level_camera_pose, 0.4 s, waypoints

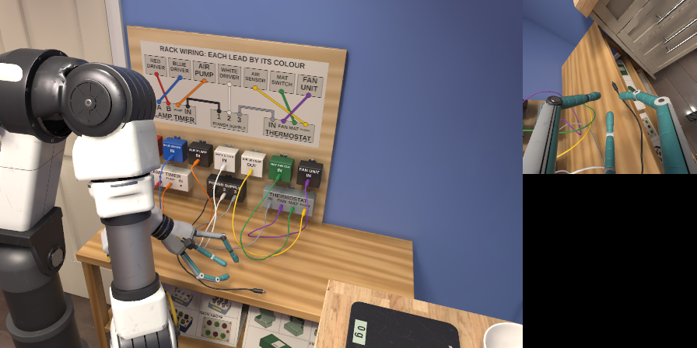R -55 779 856, 72 67 15, -66 74 -13, 41, tips 0 -27 200, 23 14 199, -23 14 200. Base. Camera 1629, 2 50 87, 100 -4 0
R486695464572567515434574487041t500500500i500500500m500500500 B500500500

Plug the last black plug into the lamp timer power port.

R489698465572567515434574487041
